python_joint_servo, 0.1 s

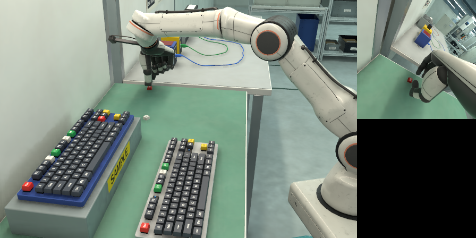R joints 42 41 57 -65 86 57, 523 -594 28, -2 -5 -100, -40 -91 5, 10, tips 25 44 155, 25 89 157, 9 61 105, -14 57 94, -30 56 85. Torso joints 322. Camera 680 687 564, -17 -86 -47, -98 20 0
arm.servo_j([0.732, 0.718, 0.996, -1.132, 1.494, 0.989])
arm.gripper.move(0.010)
arm.move_thumb(0.025, 0.044, 0.155)
arm.move_index(0.025, 0.089, 0.157)
arm.move_middle(0.009, 0.061, 0.105)
arm.move_ring(-0.014, 0.057, 0.094)
arm.move_little(-0.030, 0.056, 0.085)
torso.move(0.322)

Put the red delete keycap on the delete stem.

arm.servo_j([0.730, 0.725, 0.994, -1.132, 1.492, 0.993])
arm.move_little(-0.029, 0.056, 0.085)
